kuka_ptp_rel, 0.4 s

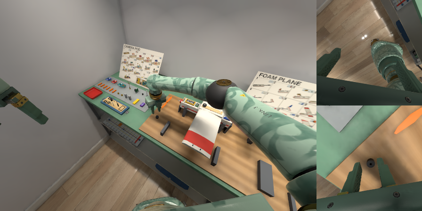R joints 87 6 -100 53 115 -89 55, 582 -57 65, 0 0 -100, 33 -94 0, 32. L joints 138 74 -109 122 154 -126 93, 365 342 330, 0 0 -100, 0 -100 0, 110. Torso joints 328. Base. Head -8 46. Camera 150 -11 565, 69 -10 -72, -14 -99 0

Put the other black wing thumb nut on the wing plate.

R: PTP_REL {A1 -0.76, A2 1.78, A3 0.49, A4 3.37, A5 -1.66, A6 0.27, A7 -5.68}
